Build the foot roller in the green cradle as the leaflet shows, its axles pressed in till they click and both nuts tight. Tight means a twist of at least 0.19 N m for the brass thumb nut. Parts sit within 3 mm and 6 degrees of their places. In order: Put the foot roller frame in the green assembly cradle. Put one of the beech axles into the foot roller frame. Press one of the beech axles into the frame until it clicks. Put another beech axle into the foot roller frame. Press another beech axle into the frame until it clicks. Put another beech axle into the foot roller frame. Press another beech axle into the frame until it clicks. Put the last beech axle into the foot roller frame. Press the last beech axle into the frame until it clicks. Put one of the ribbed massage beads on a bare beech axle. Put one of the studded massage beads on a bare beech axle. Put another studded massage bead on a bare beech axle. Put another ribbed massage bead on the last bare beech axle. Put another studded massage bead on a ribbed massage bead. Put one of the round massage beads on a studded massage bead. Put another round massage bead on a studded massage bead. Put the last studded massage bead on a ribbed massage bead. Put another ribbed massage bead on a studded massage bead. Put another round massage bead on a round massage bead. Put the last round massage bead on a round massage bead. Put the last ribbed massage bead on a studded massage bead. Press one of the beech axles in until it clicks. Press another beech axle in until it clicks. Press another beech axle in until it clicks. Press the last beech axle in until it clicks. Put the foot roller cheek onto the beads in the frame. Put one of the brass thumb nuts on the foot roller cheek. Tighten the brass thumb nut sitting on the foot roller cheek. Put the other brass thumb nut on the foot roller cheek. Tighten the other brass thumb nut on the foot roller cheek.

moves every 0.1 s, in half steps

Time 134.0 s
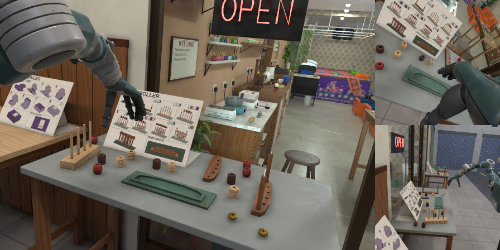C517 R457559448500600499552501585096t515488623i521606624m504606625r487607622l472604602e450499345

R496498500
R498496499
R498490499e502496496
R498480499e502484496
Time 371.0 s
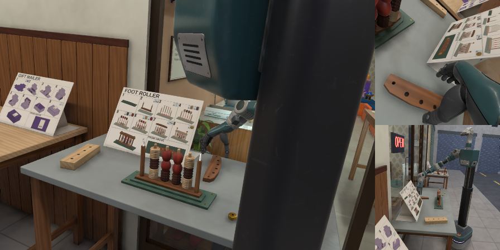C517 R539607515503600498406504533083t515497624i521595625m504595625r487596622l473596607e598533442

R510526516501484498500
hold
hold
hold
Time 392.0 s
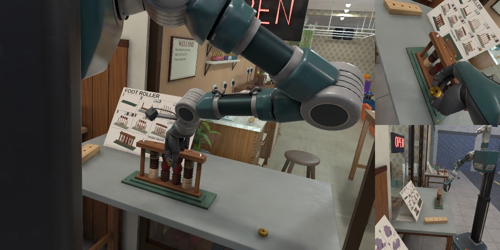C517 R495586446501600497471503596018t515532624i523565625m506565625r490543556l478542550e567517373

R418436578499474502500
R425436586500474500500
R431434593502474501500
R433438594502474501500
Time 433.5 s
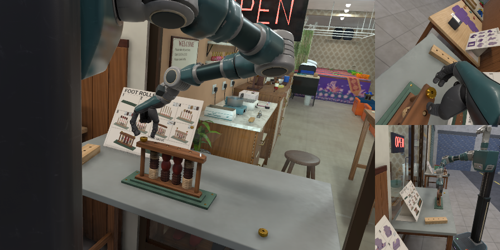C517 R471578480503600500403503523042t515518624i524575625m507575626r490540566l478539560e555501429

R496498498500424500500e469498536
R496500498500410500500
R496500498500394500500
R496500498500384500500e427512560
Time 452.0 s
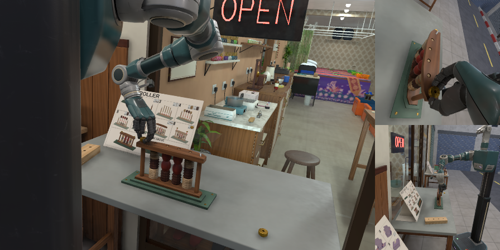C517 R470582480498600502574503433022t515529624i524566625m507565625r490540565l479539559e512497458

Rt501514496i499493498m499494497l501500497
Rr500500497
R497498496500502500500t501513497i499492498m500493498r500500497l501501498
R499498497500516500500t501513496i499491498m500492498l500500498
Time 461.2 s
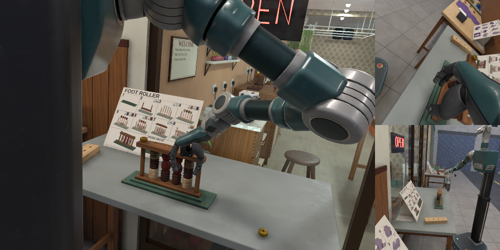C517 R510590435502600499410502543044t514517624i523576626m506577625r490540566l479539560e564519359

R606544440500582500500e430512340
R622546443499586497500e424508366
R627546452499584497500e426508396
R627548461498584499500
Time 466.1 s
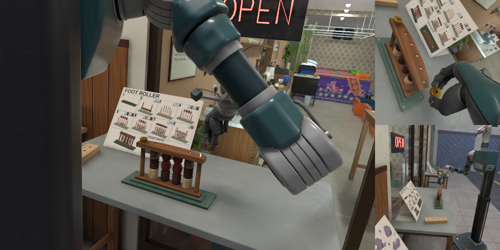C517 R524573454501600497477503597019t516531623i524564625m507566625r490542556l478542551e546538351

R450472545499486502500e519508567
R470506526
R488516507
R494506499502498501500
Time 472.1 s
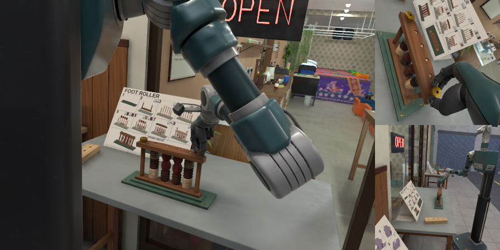C517 R518583457514599502472502596018t516531624i524563625m507566625r490543556l478542551e543543356

hold
hold
R498506499500522500500
R497506501500546500500
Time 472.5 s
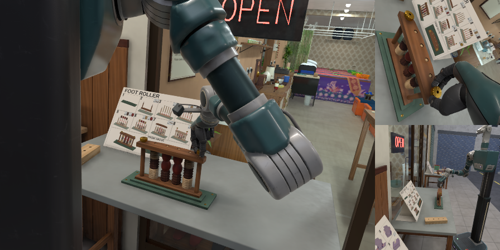C517 R518583457514599502477502597018t516531624i524563625m507566625r490543556l478542551e541544355

R497504501498568499500
R499504502498580499500
R501504503500588500500
R501504503500590500500
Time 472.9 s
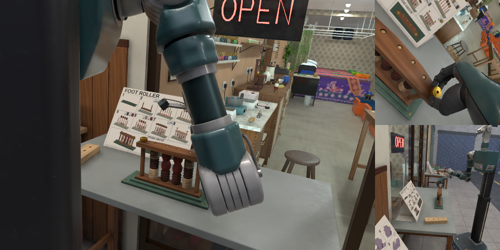C517 R518583458512599495529502596018t516531624i524563625m507566625r490543556l478542551e520557359

R502504501498590499500e415536557
R504504502497590501500e455520567
R505504503500590500500e467514573
R506502501500588500500
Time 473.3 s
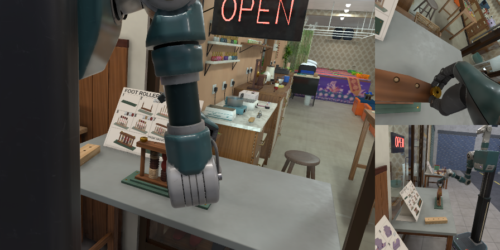C517 R518582459506599488580502560018t516531624i524563625m507565625r490543556l478542551e507563372

R504502500498578499500
R504502497498562499500
R502502496498536499500
hold
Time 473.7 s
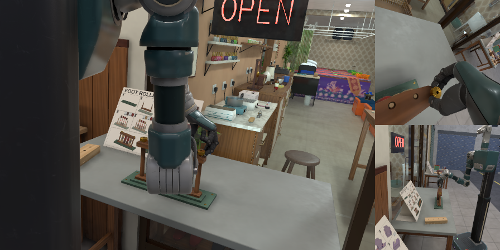C517 R518582459500599486598503522018t516531624i524563624m507565624r490543556l478542551e497564382

hold
Rt500510497i499498499m500496499
R502500496501502498500t500504499i500499500m500499500
R503492495509502500500t500499500i500501500m500501500
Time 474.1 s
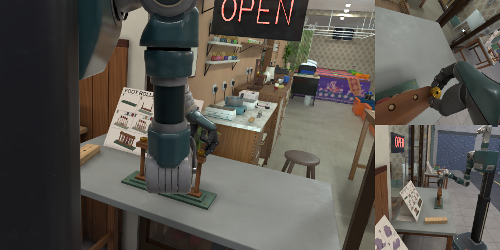C517 R518582459500599487598502520020t516529624i524563624m507565625r490543556l478542551e496564383

R503484495518496504500i500502500m500502500e508500473
R501480494519476507500t500499500i500502500m500502500e526498455
R498480495515454505500t500499500i500503500m500503500e548492441
R498486495510440503500t500495499i500506500m500506500r500499501l500499501e570486442
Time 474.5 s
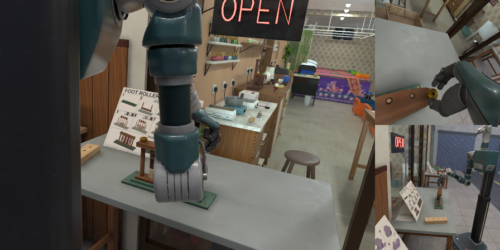C517 R518579458498600498591503541025t516527624i524566624m507568625r490543556l478542551e501564374

R497494496504442502500t499492500i500509501m500507500r500499502l500499504e570484451
R496498498500462500500m500506501r500498506l500499503
Rt499495501i500505501r500499504l501499506
Rr500497504l501499504
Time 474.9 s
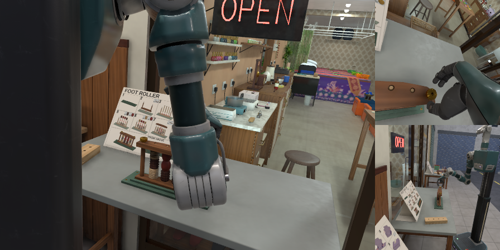C517 R518578458498600498580503560040t515519624i524574626m507574625r490541561l479540556e510562368

Rr500498503l501499504
R498500499500496500500r500499503l500500502
R498500499500472500500
R499500497500444500500r500500502l500500501
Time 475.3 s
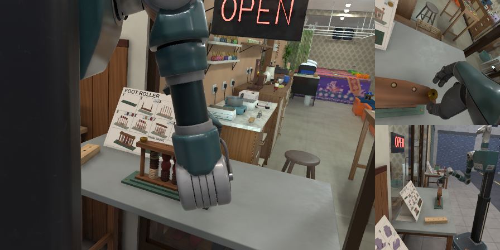C517 R518579459498600498572503570041t515518625i524575626m507575626r490539564l479539559e512561367

R497498496500414500500r500501502
R497498496500396500500
R496496498500386500500
R496498498500384500500
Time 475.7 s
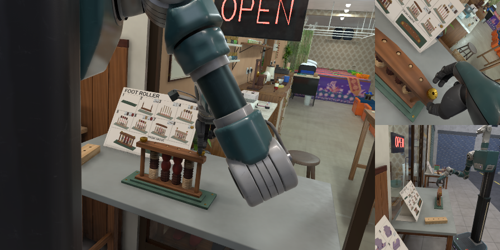C517 R519579458501600496506504600041t515518625i524575626m507575626r490540566l479539560e535549358

R496496500500384500500
R496498500499388502500
R497496501501404503500
R499496502501424503500e551440542
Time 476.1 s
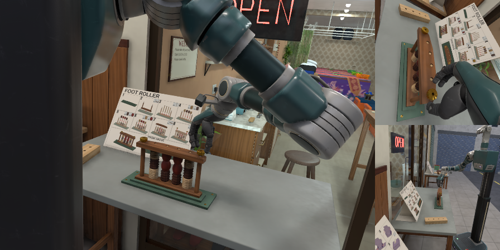C517 R519579458502600497438504578042t515518625i524575626m507575626r490540566l479539560e559527364

R498496499502456501500
R498498499
hold
hold
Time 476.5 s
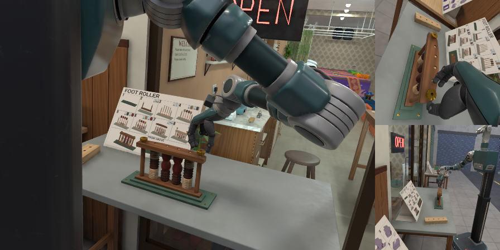C517 R519578458502600498428503570042t515518625i524575626m507575626r490540566l479539560e562524367

R498500499500472500500
R498500499498440499500
R500500500498414499500e511490565
R500500500498398499500
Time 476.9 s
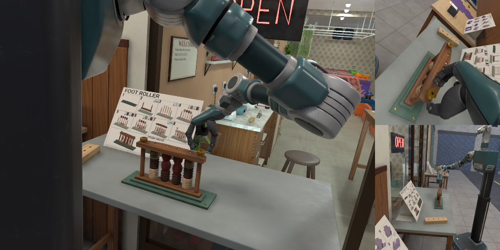C517 R519579458503600499405503531042t515518625i524575626m507575626r490540566l479539560e564522375

R499500497500388500500
R499498497500386500500
R499500497498386499500
R497500496498388499500
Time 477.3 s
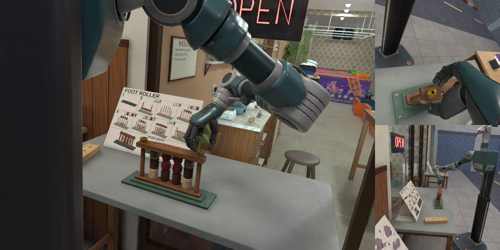C517 R519579459502600502412503452042t515518625i524575626m507575626r490540566l479539560e561525393

R496500498499402497500e480494575
R497498496499422497500e496474560
R502498496499456497500
R499500497500484500500
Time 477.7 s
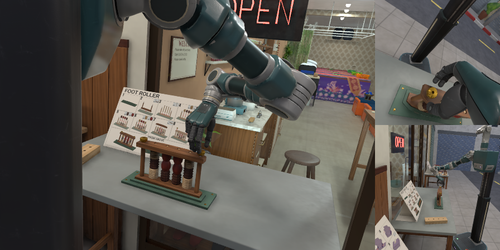C517 R519578459502600502442503419042t515518625i524575626m507575626r490540566l479539560e559522405

hold
R496500498500500500500
R496500498t500504500i500496500m500497500
R496512498t500510500i500491500m500491500
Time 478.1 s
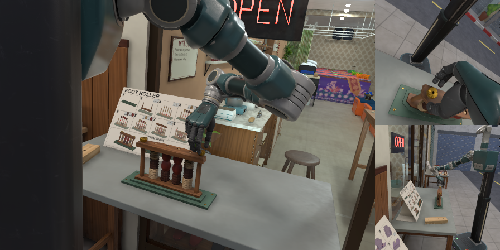C517 R519579459502600502443503418038t515520625i524573626m507573626r490540566l479539560e558523406

R496522498t500507500i500493500m500493500
R495520497t500506499i499497499m500497499r500500499l500500499
Rt500502500i500497500m500498500r499500500l501500500
Rt500504500i500495500m500495500
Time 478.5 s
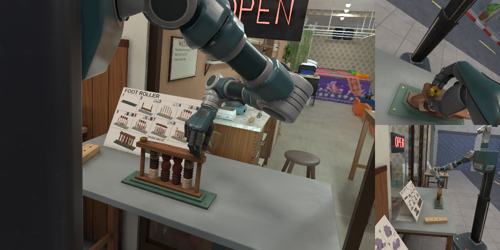C517 R518582459502600502443503418025t515527624i524567626m507567625r490540566l479539559e557524406

R499498497t500504500i500496500r500500501
Rt500502499i500499499m500499499
R499498497500504500500t501506498i499497499m500499499r500500498l500500498
R501498498500524500500t501511497i499495498m499497498r500500497
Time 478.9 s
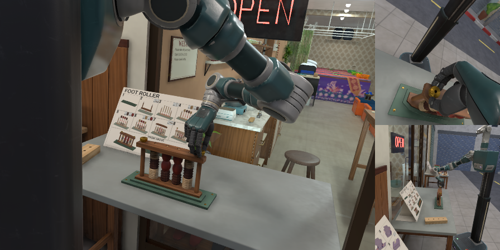C517 R518582459502600502441503419021t515529624i524566625m507564625r490540565l479539559e557524405

R501498498500546500500i499494498l500500497
R501496498500570500500t501508498r500500497l501500497
R500496496502586501500t502509498i499493499m500495499r500500497e534472443
R502496496502594501500t503510497m500495498r500500497l501501498
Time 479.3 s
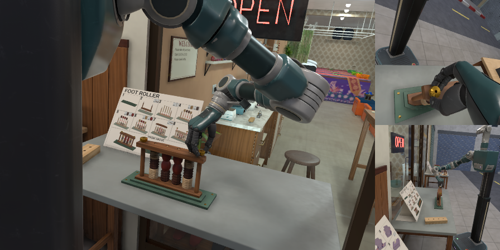C517 R519582458503600501409503459019t513531624i524565625m506564625r490540561l479539556e562521397

R502496496502596501500t504512497i499492498r500500497l500500498
R500496496502596501500m500494498l500500498
R500496496502594501500r500501497l500500498
R500496496502594501500l500501498
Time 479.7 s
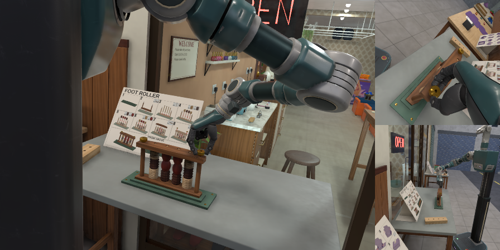C517 R519582458503600499403503525018t514532624i524566626m506564625r490540558l479540553e569511384

R499498497500594500500
R495498496502588501500e519438474
R491496496502582501500t504510497i498490497r500501499l500501499e506482465
R488496497501580503500e484546441
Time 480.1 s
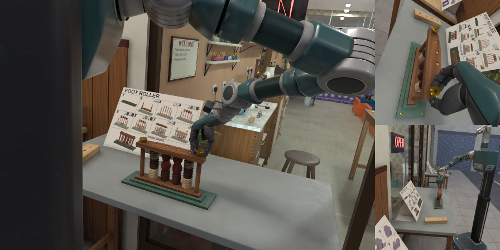C517 R520583457502600497436504577018t514531624i524565625m506563625r490541557l478541552e573501377

R490496497501584503500e461596424
R495498497502590501500t504513496i498492498m500497498r499501499
R496498500503594499500
R495496502501596498500
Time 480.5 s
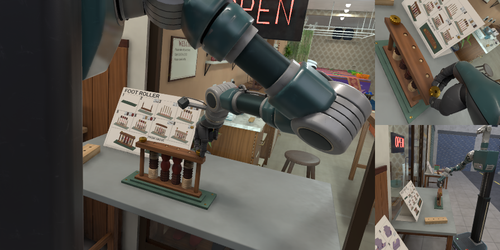C517 R519583457499600497494503600018t514531624i523565625m506563624r490542556l478542551e561524362

R495496502501596498500
R495498502501598498500
R495500502501598498500
R493500501500596500500
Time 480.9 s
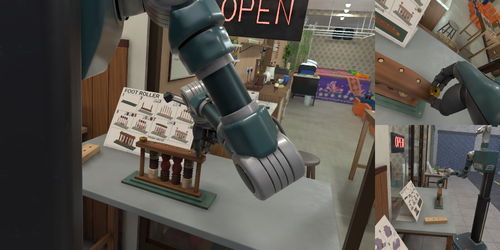C517 R519582458498600497551503586018t514531624i523565626m506563624r490542556l478542551e539548362

R493498501500594500500e394570554
R493498501500586500500
R494498504500572500500
R493500501500546500500
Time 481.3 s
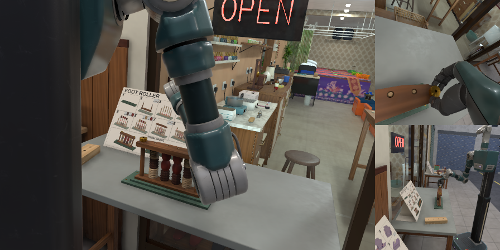C517 R518582458497600499591503542018t514531624i523565626m506563624r490542556l478542551e519559372

R494500499498520499500
Rt504511497r500501500
hold
R494498499500500500500t504510498
Rt502504499i500496499m500498499
R496496500t500499500i500501500m500501500r500499500
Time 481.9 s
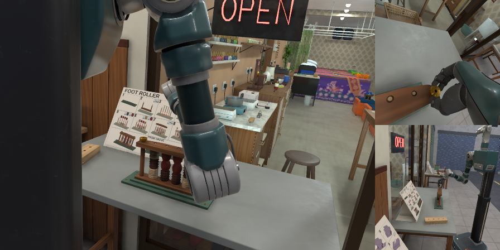C517 R518582458497600499594503534019t514531624i524566626m506564624r490543556l478542551e517560374

hold
Rt500498500i499502500m500502500
R496498500t500498500i500502500m500502500
Rt500496500i500504500m500503500
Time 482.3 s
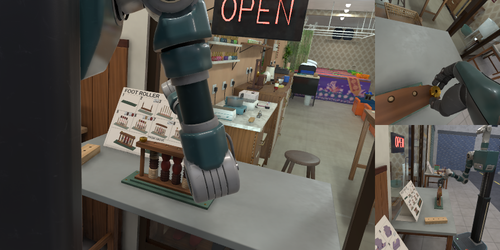C517 R517582458497600499594503534024t514529624i523569626m506567625r490542556l478542551e517560374

Rt501491500i500507500m500509500r500499502l500499501
Rt501491501m501510500r500499506l501498505
Rm501506500r500499506l500499504
Rl500499503
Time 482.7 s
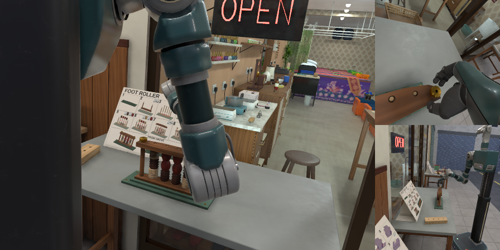C517 R517582458497600499594503534041t515519625i523575626m506576625r490541562l478540555e516560374

Rr500500502l500500502
Rt500499500r500500502
R496494498r500500502l501500502
R496486498r500500502
R496482498501480498500r500500502l500500502
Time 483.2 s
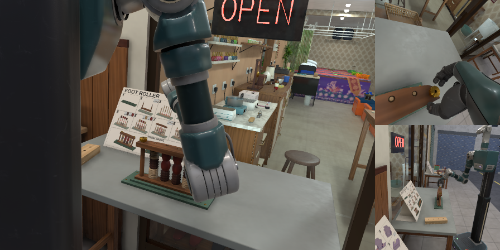C517 R517580458497600499594503535042t515518625i523575626m507576625r490541565l479539558e516560375

R498484499501450498500e559476469
R499490497500418500500l500500501e594456447
R498494495500396500500e616432438
R495496496500384500500
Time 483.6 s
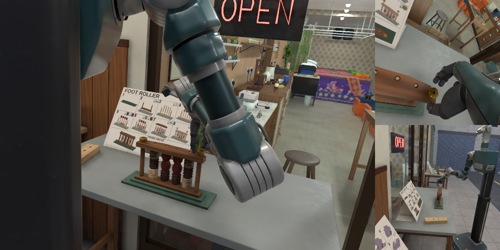C517 R518579458499600497557503582042t515518625i523575626m507576625r490541566l478539559e533552366

R495496497500380500500
R494496499500380500500
R494498499499382502500
R496498500501388503500
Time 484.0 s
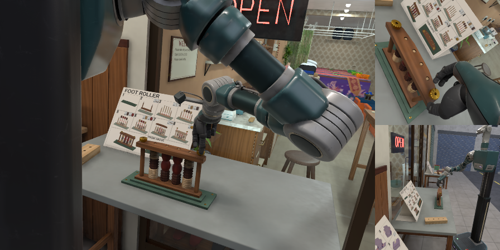C517 R518579457502600496477504597042t515518625i523575626m507576625r490541566l478539559e559528362

R497496501501398503500
R497496501501406503500
R501498503500416500500
R505498503500422500500
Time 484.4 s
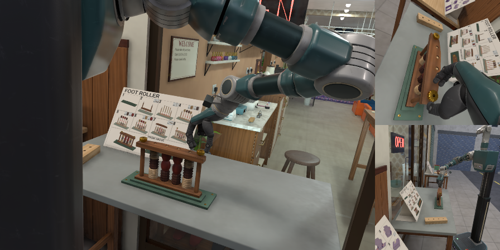C517 R518579458503600497422504563042t515518625i523575626m507576625r490541566l478539559e572504376

R503498499500418500500
R499498497500402500500
R499500497500388500500
R498500499500382500500
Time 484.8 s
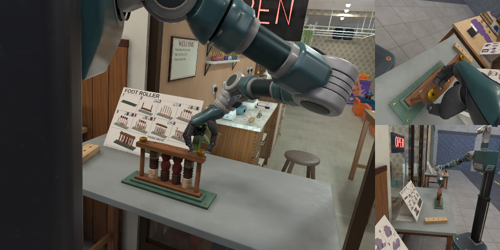C517 R518579458503600501400503497042t515518625i523575626m507576625r490541566l478539559e568514385

R498500499498382499500
R498500499498382499500e460534589
R499500497499386497500
R499500497499402497500e476498568
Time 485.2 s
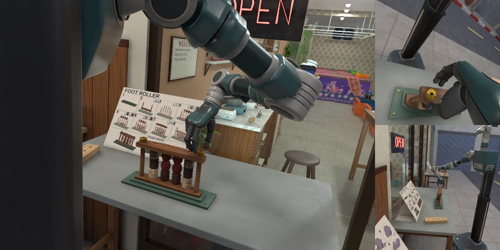C517 R518579458501600503434503425042t515518625i523575626m507576625r490541566l478539559e560521402

R499500497499428497500e488484554
R501498498499462497500
R499500497499486497500
R499500497
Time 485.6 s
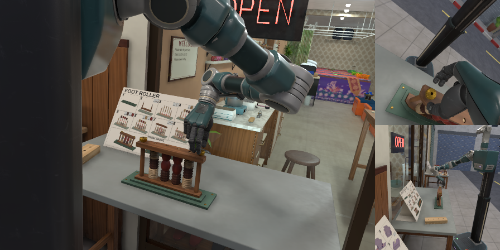C517 R518579458501600502455503411042t515518625i523575626m507576625r490541566l478539559e558520409

hold
R498502499t500505500i500495500m500497501
R502514501t500511500i500489500m500491501
R502524501t500512500i500488500m500488500
R500518500t500505500i500493500m500494500
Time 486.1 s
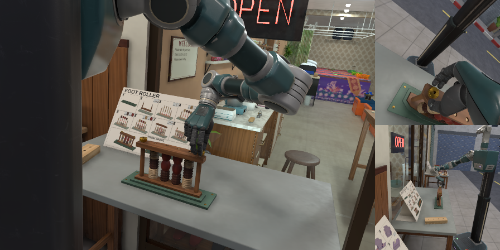C517 R518581459501600502455503411025t515527625i523566626m507568626r490541566l478539559e558520409

Rt500504499m500494499
R498498499t501503499i500496499m500499499
Rt501508497i500494498m499497498r500500497l501500498
Rt501509497
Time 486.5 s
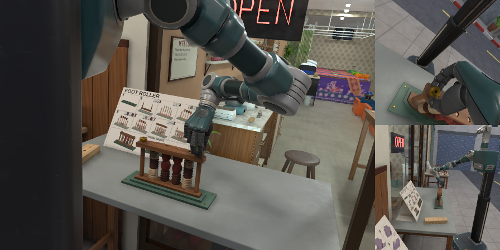C517 R518582459501600502455503411019t515530624i524564626m506564625r490541564l479539558e557521409

R498498499502506501500t501510498i499493498m500496499r500500497l501500497
R499498497502526501500t501509498r500500497
R501498498500550500500l500500498
R501498498500572500500r500500497l500500498
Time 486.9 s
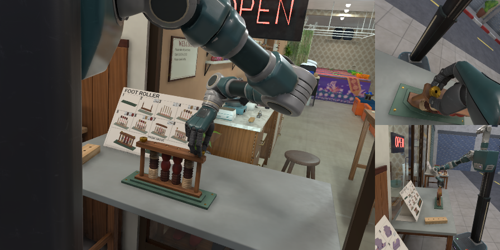C517 R519582459502600502435503424019t514530624i524564626m507564625r490540561l479540555e559520406

R502498496500584500500r500500497l500501498
R502498496502590501500t502510498i498492498m500496499l500501498e537466440
R502496496502590501500t503511497m499495498r500501497l500501498
R502496496502590501500t503513497i498491498m499494498l500501498
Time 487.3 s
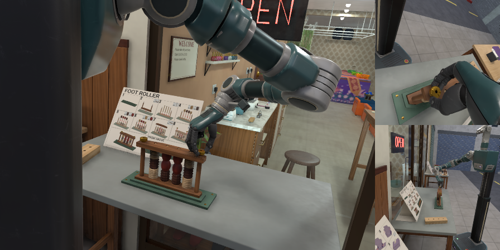C517 R519582459503600500403503477019t514531624i524564626m506564625r490541558l478541553e566514395

R502498496502590501500i499491497l500501498
R500498496502590501500t503512497m500494498r500501499
R500496496502588501500t503510497
R499498497502584501500t503509497m500495498r499501499
